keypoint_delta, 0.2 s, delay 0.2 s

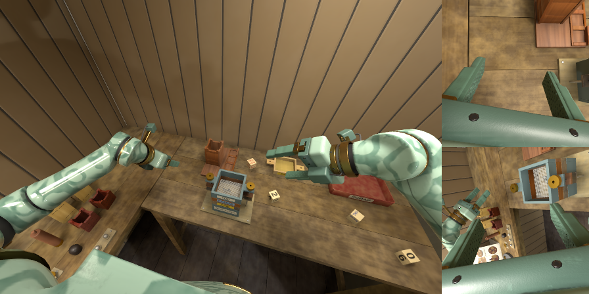R 157 335 269, -63 66 42, 67 73 -14, 85. L -204 479 412, 24 81 53, 88 5 -47, 75. Base. Camera 1534, 0 71 71, 100 0 0

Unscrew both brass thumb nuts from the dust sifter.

R472513523547553524514516436 L594480521466532441483535441 B500500500
